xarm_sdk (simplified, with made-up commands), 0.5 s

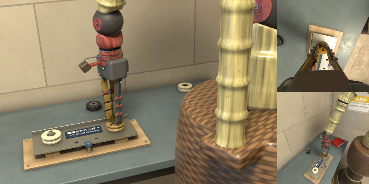R 474 55 82, 1 0 -100, -99 15 -1, 27. Camera -309 605 557, 71 -58 -39, -65 -76 -5
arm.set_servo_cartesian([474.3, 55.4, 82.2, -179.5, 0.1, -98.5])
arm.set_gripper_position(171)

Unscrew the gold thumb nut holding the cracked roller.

arm.set_servo_cartesian([473.2, 56.6, 82.6, -179.9, -0.5, -35.1])
arm.set_gripper_position(0)
